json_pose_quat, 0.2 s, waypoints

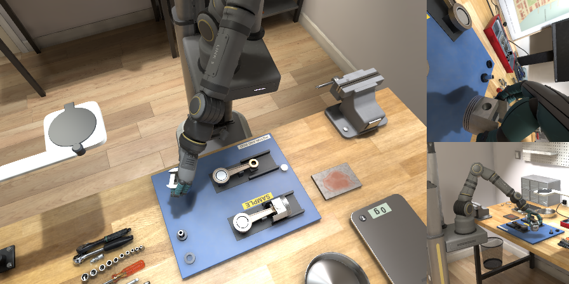R 468 -211 102, -14 -44 -89, 96 -29 -1, 50, tips 13 7 105, 20 69 105, 5 69 105. Base. Camera 764 -169 766, -50 10 -86, 23 97 -3
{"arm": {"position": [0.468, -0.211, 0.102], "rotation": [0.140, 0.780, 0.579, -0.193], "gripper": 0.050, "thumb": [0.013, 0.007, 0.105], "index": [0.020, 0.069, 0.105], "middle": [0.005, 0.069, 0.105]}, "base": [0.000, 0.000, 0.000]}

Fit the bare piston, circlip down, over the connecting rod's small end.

{"arm": {"position": [0.464, -0.180, 0.108], "rotation": [0.080, 0.779, 0.612, -0.108], "gripper": 0.035, "thumb": [0.015, 0.035, 0.100], "index": [0.019, 0.055, 0.103], "middle": [0.005, 0.053, 0.101]}}
